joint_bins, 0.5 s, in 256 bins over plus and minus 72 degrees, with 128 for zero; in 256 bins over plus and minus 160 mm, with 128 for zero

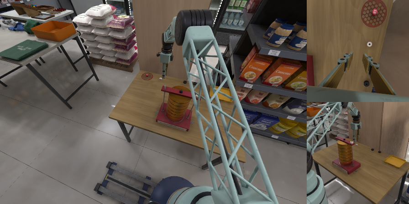R joints -25 67 56 0 59 -65, 956 439 120, -3 -1 -100, 100 0 -3, 42. Torso joints 166. Base. Camera 51 235 854, 58 21 -79, 34 -94 0

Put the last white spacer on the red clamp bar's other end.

127 148 91 128 145 129 61 128 128 128 128
